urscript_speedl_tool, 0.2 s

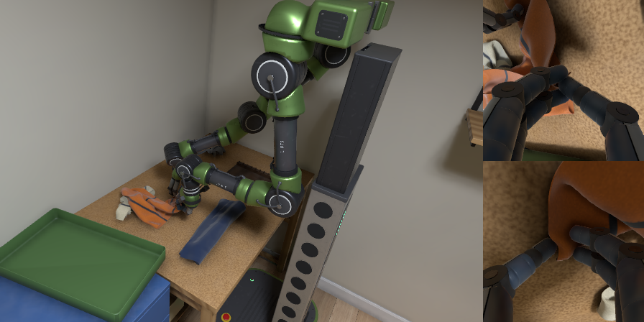R -173 919 1159, -10 99 -6, -49 -10 -87, 14, tips 0 -15 145, 12 15 147, -12 16 146. L -128 847 983, -30 84 45, 54 54 -65, 0, tips 0 4 145, 12 -5 148, -12 0 145. Base. Camera 939, 7 52 85, 99 -13 0

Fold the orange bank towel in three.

speedl(in_tool([0.004, 0.009, 0.000, 0.00, 0.00, 0.00]), a=5) # right
rq_move(246) # right
set_thumb([0.000, 0.014, 0.000]) # right
set_index([0.000, -0.014, 0.000]) # right
set_middle([0.000, -0.014, 0.000]) # right
speedl(in_tool([0.000, 0.000, 0.000, 0.00, 0.00, 0.00]), a=5) # left
rq_move(255) # left
set_thumb([0.000, 0.000, 0.000]) # left
set_index([0.000, 0.000, 0.000]) # left
set_middle([0.000, 0.000, 0.000]) # left
set_base([0.000, 0.000, 0.00])
